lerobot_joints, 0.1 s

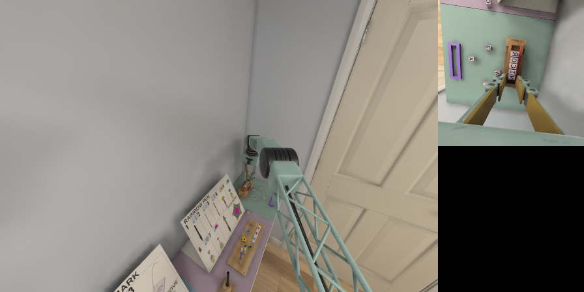R joints -31 76 34 0 70 -149, 973 567 95, 0 0 -100, 0 100 0, 32. Torso joints 163. Base. Camera 57 260 863, 75 49 -45, 54 -84 0
{"j1.pos": -31.0, "j2.pos": 75.5, "j3.pos": 34.3, "j4.pos": 0.1, "j5.pos": 69.9, "j6.pos": -149.0, "grip.pos": 18, "t1.pos": 163.4, "forward.pos": 0.0, "left.pos": 0.0, "turn_left.pos": 0.0}

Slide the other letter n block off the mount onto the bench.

{"j1.pos": -31.0, "j2.pos": 75.1, "j3.pos": 34.9, "j4.pos": 0.1, "j5.pos": 69.7, "j6.pos": -149.0, "grip.pos": 18, "t1.pos": 163.5, "forward.pos": 0.0, "left.pos": 0.1, "turn_left.pos": 0.0}
